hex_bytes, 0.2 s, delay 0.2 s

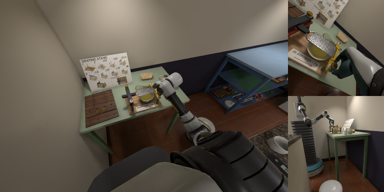R 113 534 500, 0 100 -1, -32 0 95, 10, tips 15 29 124, 15 63 125, 7 45 62, -10 43 56, -22 41 51. Base. Head -26 49. Camera 1548, 0 75 66, 100 0 0

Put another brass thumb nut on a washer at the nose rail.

80080B849800800800FFF800800800800800800800800800800800800800800800800800800800800
